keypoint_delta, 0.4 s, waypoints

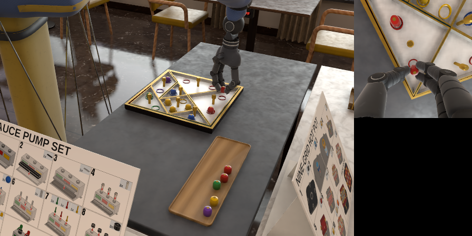R 206 672 1305, -3 100 4, -63 -5 78, 12, tips 0 -18 177, 15 16 178, -15 17 178. Base. Camera 737, 1 53 85, 100 -2 0

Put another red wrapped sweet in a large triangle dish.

R498509499493500508507501490t500508497i500494497m500494498 B500500500
